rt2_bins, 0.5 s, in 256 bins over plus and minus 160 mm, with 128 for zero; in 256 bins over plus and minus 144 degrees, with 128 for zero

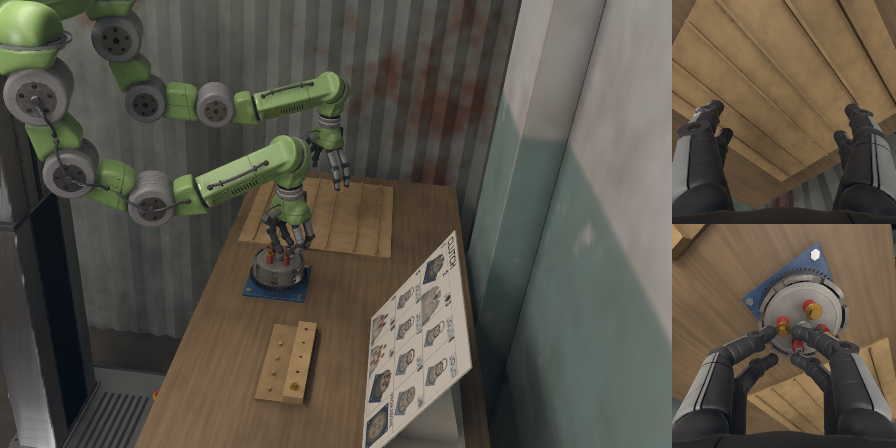R 551 -22 101, 5 8 -100, -86 52 0, 15, tips 19 -15 146, 18 16 147, -18 15 146, -18 -15 147. L 593 342 122, 0 0 -100, -71 71 0, 126, tips 18 76 146, 18 -76 146, -18 -71 147, -18 72 147. Base. Camera 716 -1354 975, -4 86 -51, 99 9 8

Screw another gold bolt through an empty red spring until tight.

0 122 129 128 128 128 150 224 128 128 128 128 128 128 128 128 128 128 128 128 128 128 128 128 128 128 0 128 128 128 128 128 128 128 128 128 128 128 128 128 128 128
